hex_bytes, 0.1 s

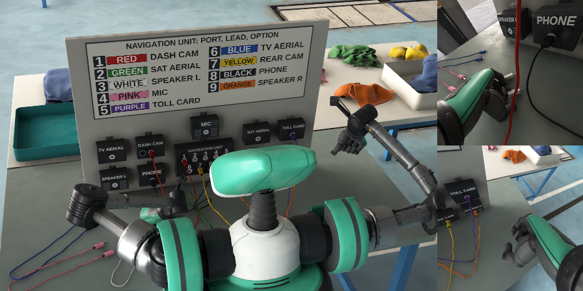R 407 1016 1436, -42 91 1, 56 25 79, 9, tips 18 30 106, 17 65 108, 7 43 74, -10 40 66, -22 39 59. L -175 1277 1370, 7 95 32, 98 0 -22, 1, tips 18 -35 105, 19 -57 107, 6 -44 66, -10 -41 59, -21 -41 53. Base. Camera 1272, 2 57 82, 100 -3 0

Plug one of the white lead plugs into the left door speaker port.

800800800800800800E638008008008008008008008008008008008008008008007D28017D5800800800FFF800800800800800800800800800800800800800800800800800800
